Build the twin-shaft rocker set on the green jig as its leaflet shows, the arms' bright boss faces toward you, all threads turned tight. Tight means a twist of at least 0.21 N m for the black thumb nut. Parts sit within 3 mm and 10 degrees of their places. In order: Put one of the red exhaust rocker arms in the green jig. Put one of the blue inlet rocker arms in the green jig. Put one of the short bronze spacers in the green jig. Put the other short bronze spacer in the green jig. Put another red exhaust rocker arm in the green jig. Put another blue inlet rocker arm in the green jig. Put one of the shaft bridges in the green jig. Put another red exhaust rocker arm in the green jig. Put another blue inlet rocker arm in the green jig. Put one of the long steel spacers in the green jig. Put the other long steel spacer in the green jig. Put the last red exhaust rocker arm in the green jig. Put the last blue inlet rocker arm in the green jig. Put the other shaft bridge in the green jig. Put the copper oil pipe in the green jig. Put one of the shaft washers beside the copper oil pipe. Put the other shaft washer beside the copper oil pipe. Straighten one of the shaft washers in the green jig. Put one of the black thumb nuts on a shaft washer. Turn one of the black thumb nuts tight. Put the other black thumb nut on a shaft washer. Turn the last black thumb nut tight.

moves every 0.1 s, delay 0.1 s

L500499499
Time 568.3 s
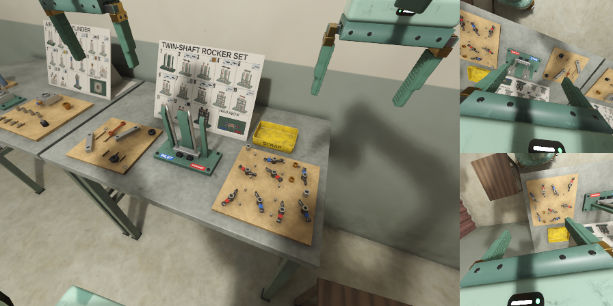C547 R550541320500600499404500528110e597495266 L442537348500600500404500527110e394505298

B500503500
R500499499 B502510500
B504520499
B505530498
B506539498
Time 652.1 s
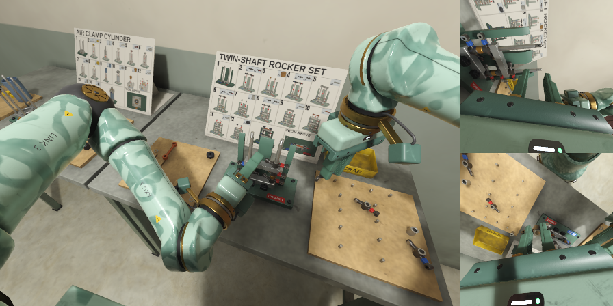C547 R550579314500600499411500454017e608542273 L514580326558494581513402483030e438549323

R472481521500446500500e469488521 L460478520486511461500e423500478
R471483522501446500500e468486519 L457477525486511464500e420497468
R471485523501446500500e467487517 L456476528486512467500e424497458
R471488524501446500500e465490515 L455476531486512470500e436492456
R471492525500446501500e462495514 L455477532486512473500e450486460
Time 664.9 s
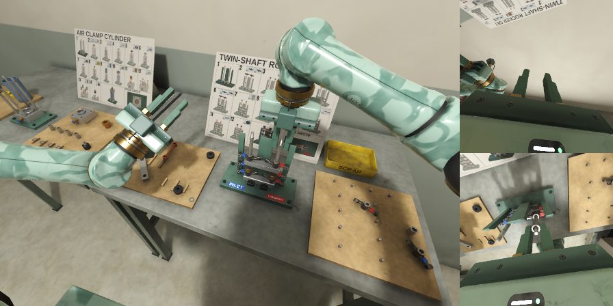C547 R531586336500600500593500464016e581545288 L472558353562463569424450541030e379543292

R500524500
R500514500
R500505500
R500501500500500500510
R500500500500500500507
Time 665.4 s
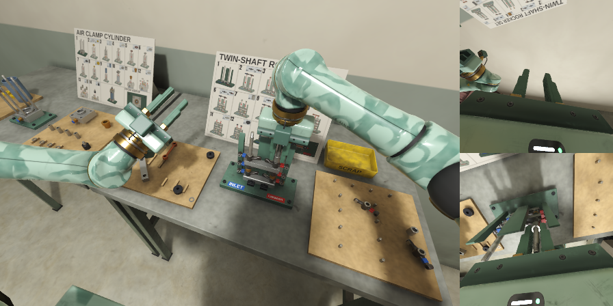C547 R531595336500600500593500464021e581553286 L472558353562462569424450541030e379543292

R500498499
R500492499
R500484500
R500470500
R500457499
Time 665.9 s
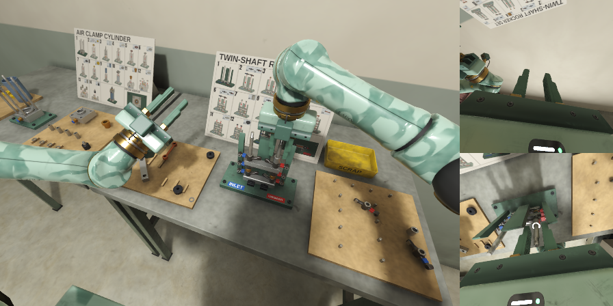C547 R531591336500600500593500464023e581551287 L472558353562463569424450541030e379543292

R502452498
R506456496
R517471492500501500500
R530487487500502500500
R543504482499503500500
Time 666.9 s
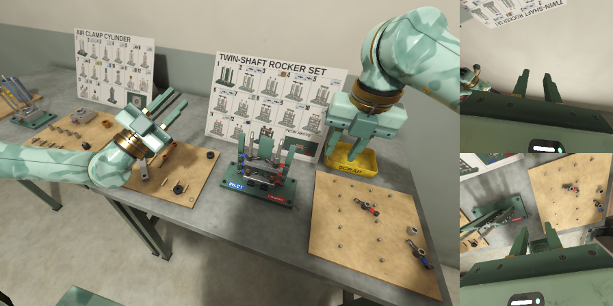C547 R562580323499600500592501460034e607543274 L472558353563463568424450542030e379543292

R548532479
R548532479500501500500e525527461
R547531479e521526460
R547531479e518522460
R548531479e515518461
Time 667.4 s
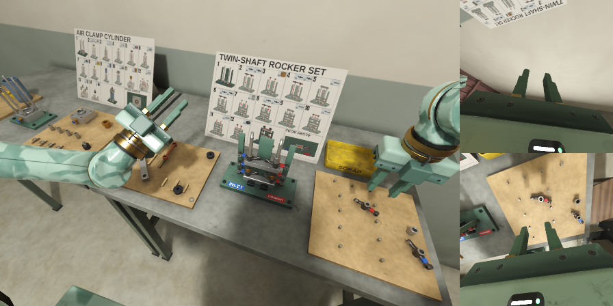C547 R588597312499600501591501459034e623557253 L472558353563463568424450542030e379543292

R547531479499501500500
R543529481
R538525483
R527517488
R517510492
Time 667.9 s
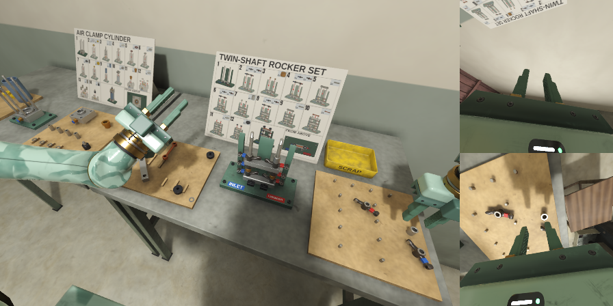C547 R612613302500600500591500458034e629564234 L472558353563463568424450542030e379543292

R508505496
hold
hold
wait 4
R499500500
hold
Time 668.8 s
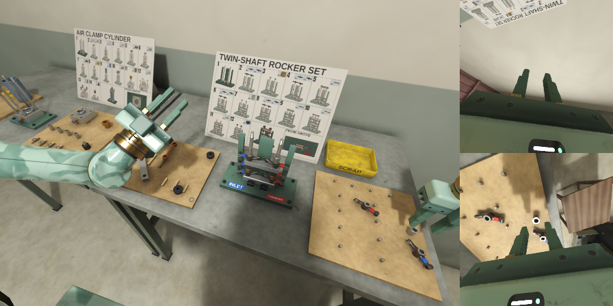C547 R615614300500600500591500458034e630565230 L472558353562463569424450541030e379543292

hold
hold
R500508499500500500491
R500517499
R500520500
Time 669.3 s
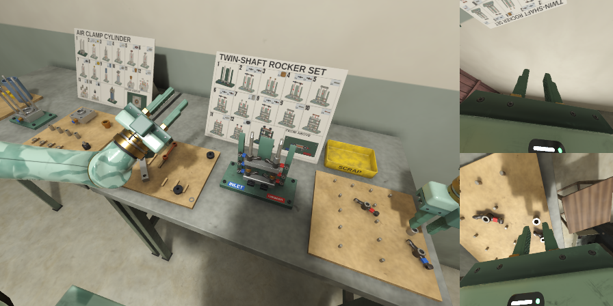C547 R614617300500600500591500458025e629566230 L472558353562463569424450541030e379543292

R500518500
R500511499
hold
hold
R500499500
R500500500501500500488
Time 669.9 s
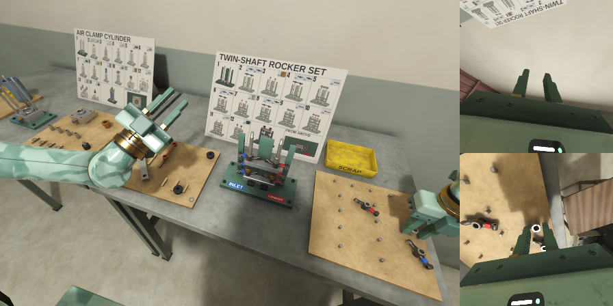C547 R614624300500600500591500459025e628569230 L472558353562463569424450541030e379543292

hold
R499499500500500500500
hold
R500500500500500500496
hold
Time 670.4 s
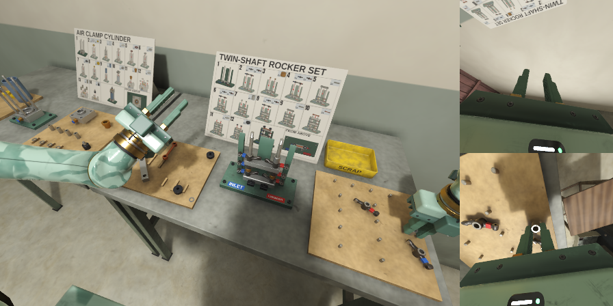C547 R614623300500600500591500459016e628569230 L472558353562463569424450541030e379543292

hold
R500492499
R499482500
R496467501
R491455503
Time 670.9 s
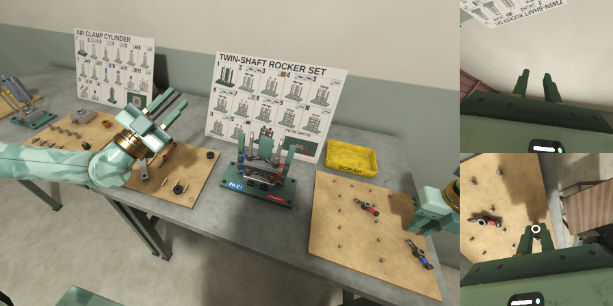C547 R614618300500600500591500458016e629567230 L472558353562463569424450541030e379543292

R481450508499499500500
R471449512499498500500
R467448514
R465448515500499500500
R463450516500498500500
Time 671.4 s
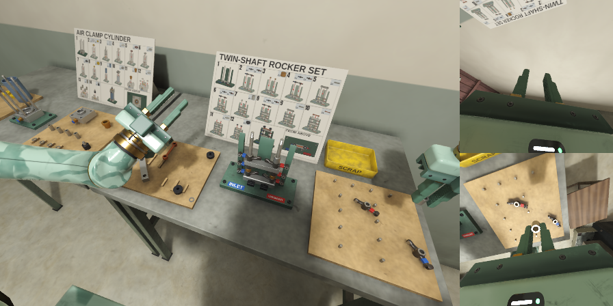C547 R601591306500600500592500460016e630555240 L472558353562462569424450541030e379543292

R460453516
R456459518500499500500
R452465520500499500500e477465536
R448473521500499500500e471471537
R445480522
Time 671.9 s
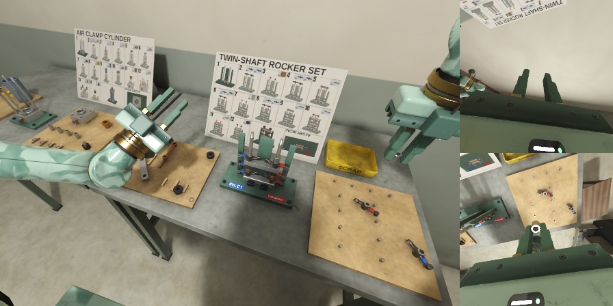C547 R577569316500600500593500462016e621537260 L472558353562462569424450541030e379543292

R443488523501499500500
R443494524
R442499524
R442503524
R441506524
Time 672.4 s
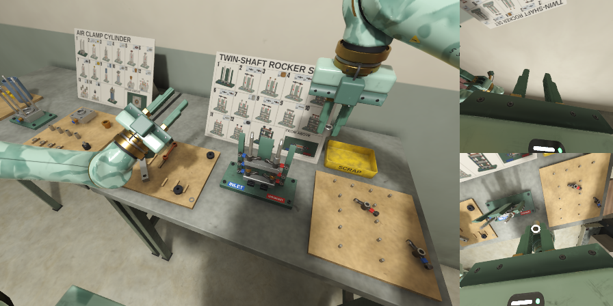C547 R546565329501600499593499463016e598529280 L472558353562463569424450541030e379543292

R442507524e442508523
R446507522
R452506520
R465505514
R478503508
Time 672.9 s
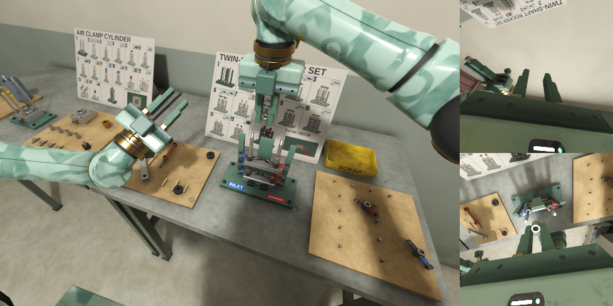C547 R518568341501600499593499463016e568530290 L472558353562463569424450541030e379543292

R491502504
hold
hold
R500500500
hold
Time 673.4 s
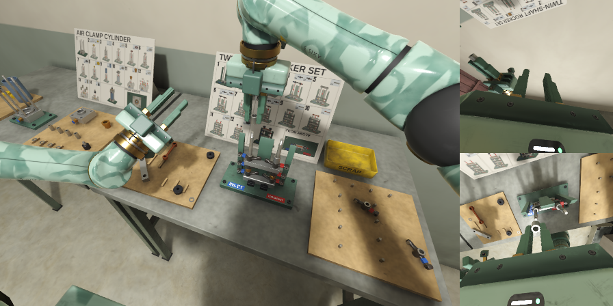C547 R514569343500600500593500463016e561531291 L472558353562463569424450541030e379543292

hold
hold
R500506499
R500513499
R500515499
R500514499
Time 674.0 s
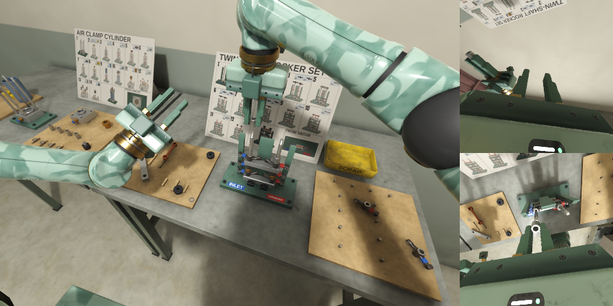C547 R514572343500600500593500463016e561533291 L472558353562463569424450541030e379543292

R500514499
R500516499
R500520500
R500525500
R500530500
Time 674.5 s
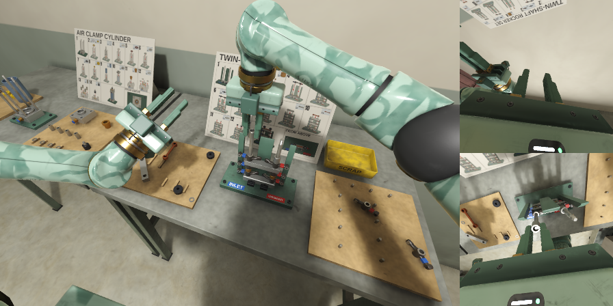C547 R513581343500600500593500463016e562539291 L472558353562463569424450541030e379543292

R499532500
R499524500
R499514500
R499506500
R499502500500500500510
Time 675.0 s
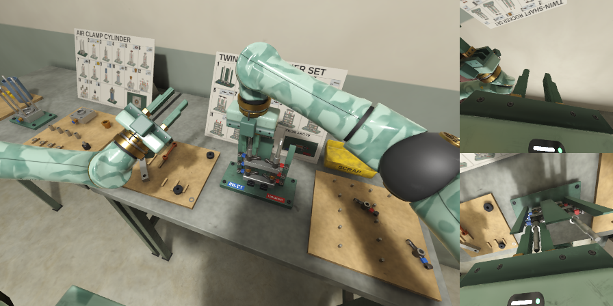C547 R513595343500600500593500463015e562548290 L472558353562463569424450541030e379543292

R499499500500500500508
hold
hold
R501498499
R500492499
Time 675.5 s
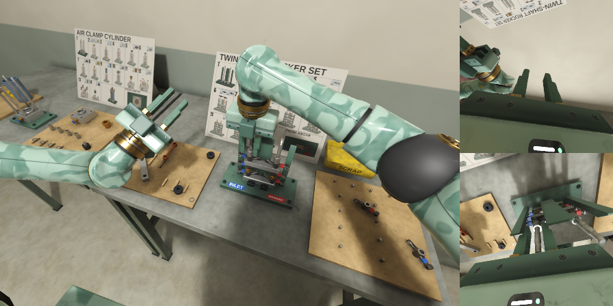C547 R513595343500600500593500463023e562548290 L472558353562463569424450541030e379543292

R500482499
R500466499
R501453499
R503450498500499500500
R509456496500498500500
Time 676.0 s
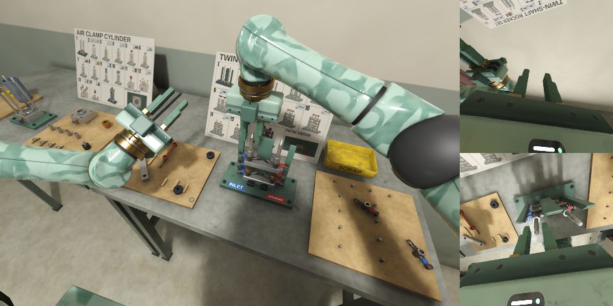C547 R513581342500600500593500463023e562540291 L472558353562462569424450541030e379543292

R525470491500496500500
R541486486499493500511
R553503483499488500500
R557516482499484500500
R556527483499482500500
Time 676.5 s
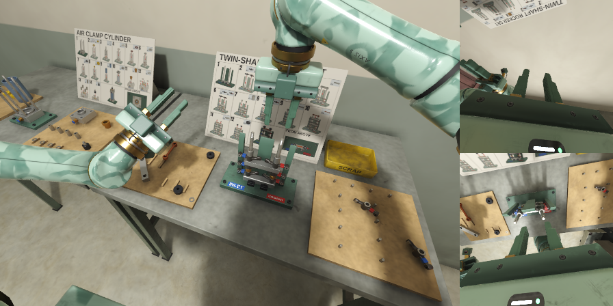C547 R527568338500600501596500472034e579533288 L472558353562463568424450542030e379543292

R554533484499480500500
R552536485499479500500
R551538485499478500500
R550540485499478500500
R549540486499478499500e524535469
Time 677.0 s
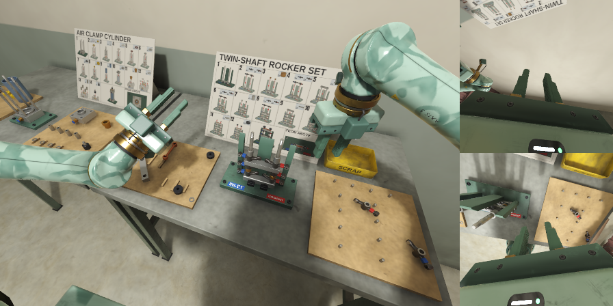C547 R559586329499600501599501512034e603552275 L472558353563463568424450542030e379543292

R548540487499478499500
R547540487499479500500
R545538487500480500500
R540533488500482500500
R529524492500487499500
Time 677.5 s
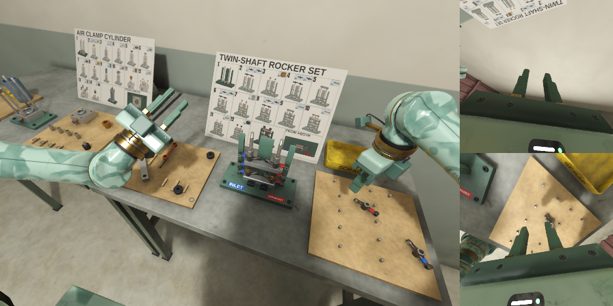C547 R585608322499600500587500550034e613571258 L472558353563463569424450542030e379543292

R517514495500492499500
R507506498500496500500
R502501499
hold
hold
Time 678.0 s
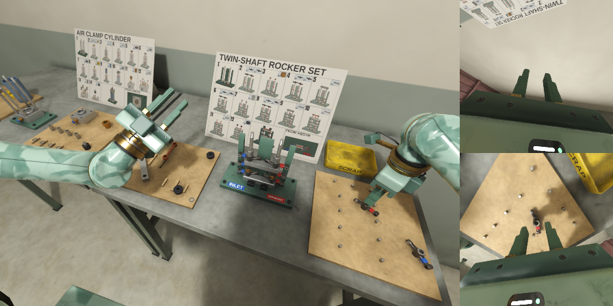C547 R594615319500600500579500561034e614577252 L472558353562463569424450541030e379543292

R500500500
hold
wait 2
R500508499500502500491
R501516499500504500500
R501519499
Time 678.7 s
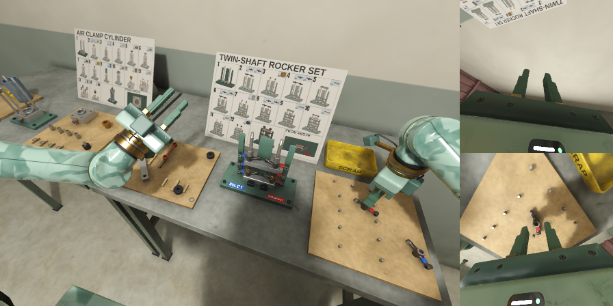C547 R594616319500600500580500560032e613578252 L472558353562462569424450541030e379543292

R500517500
R500510500
hold
hold
R500499499501501499484
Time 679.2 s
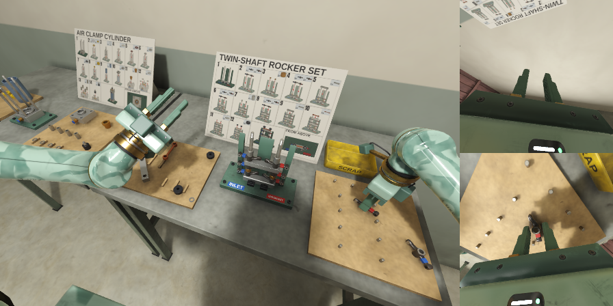C547 R595623319500600500581500559025e611582251 L472558353562463569424450541030e379543292

hold
R500500500500500500500
hold
R500500500500500500493
hold
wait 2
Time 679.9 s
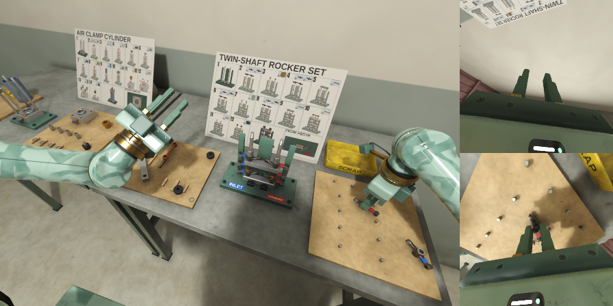C547 R595623319500600500582499558016e611582250 L472558354562463569424450541030e379543292

hold
R500493500
R499484500500501501500
R497471500501507502500e508487504
R493462501503516504500
R487464503504529508500
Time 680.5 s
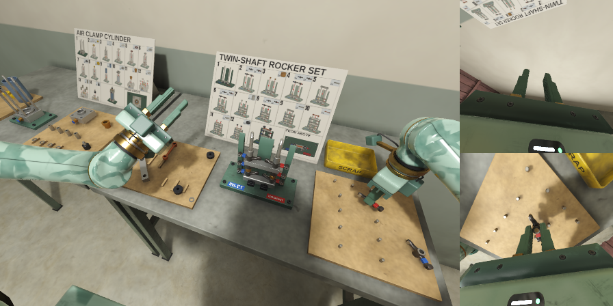C547 R594616319499600501584500554016e613578251 L472558353562463569424450542030e379543292

R482471504505540512500
R480476504504544515500
R480477505502545517500e506496494
R479477505501544519500
R477477505499543520500
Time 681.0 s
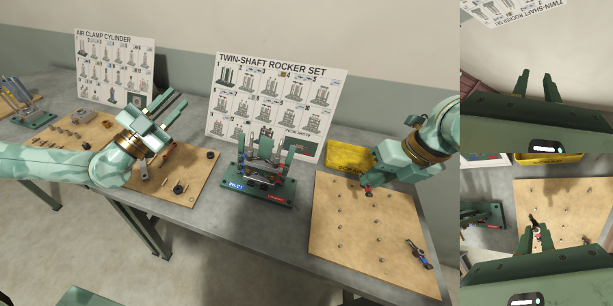C547 R585601322482597515597520487016e618571250 L472558353562462568424450541030e379543292

R475474506497543521500
R473471507495542522500 L501500499
R470469507494540524500e500497503 L507500497501500502500
R468467508493539526500 L517499494501501504500
R466465509491537528500 L532499488502502507500
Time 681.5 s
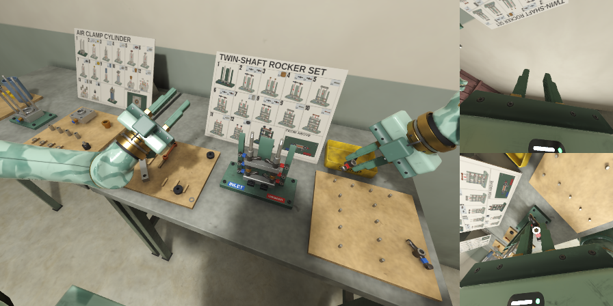C547 R569584326461586534536548420016e620569249 L474558353563463568425448541030e379543292

R464463510489536529500 L546499483503502510500
R461460510488535530500 L555499480504503512500e532497533
R460458510487532531500 L560498479505504513500e539494536
R462460510487528530500 L562498478505505513500e544495535
R465464509488524527500 L561499477505505512500e547496532
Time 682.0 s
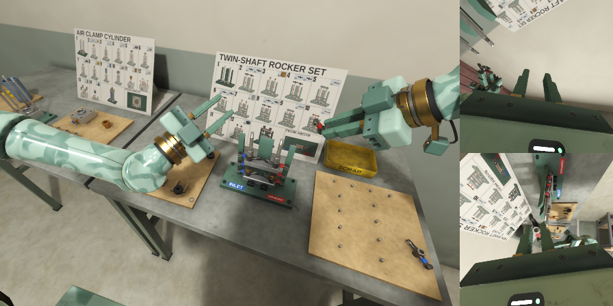C547 R548563331444568548456525414016e617565257 L502558343573472562440431540030e393543307

R474474506491517520500 L557500479506505511500e548493528
R485483504495510513500 L550498481506505509500e546493521
R493492501498504507500 L537498486504504507500e533495513
L523499491503503504500e521497507
R499500500500500500500 L510500496e509497504
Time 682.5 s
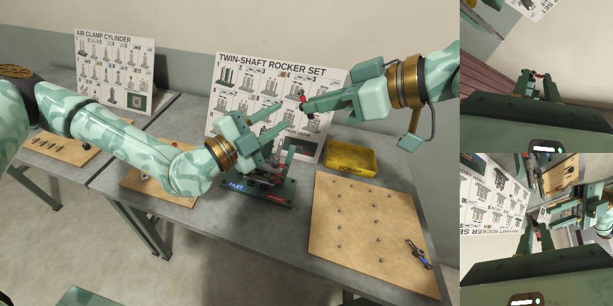C547 R538553334438557554435500424016e613563263 L528557334582480554456419538030e417540320

R500499500 L502499499
hold
hold
hold
L503498502500500500495
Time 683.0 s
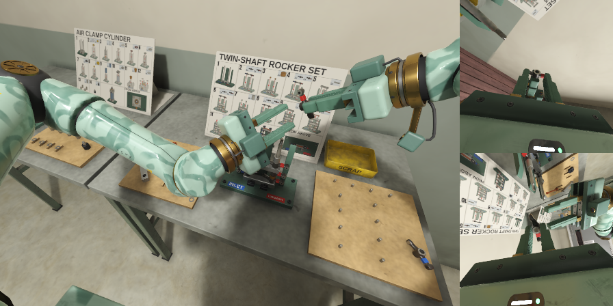C547 R538553334438557554435500424016e613563263 L530557333583480553456418537030e420539321

L507497506
L510496509
L512495509
L511496508
L508498505
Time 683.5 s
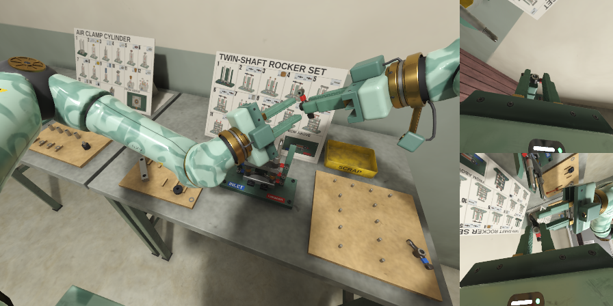C547 R538553334438557554435500424016e613563263 L534555337583480553456418537025e423538322

L505498502
L501499500500500500485
hold
hold
hold
R500500500500500500514 L500499499500500500493
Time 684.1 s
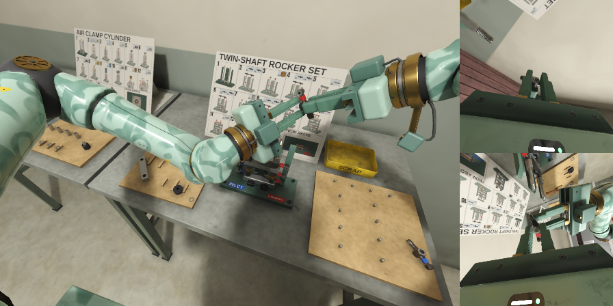C547 R538553334438557553435500424016e613563263 L536555338583480553456418538017e425538322

hold
hold
R500499499
R501499498
R504496495
R509493492 L499500500501499501500
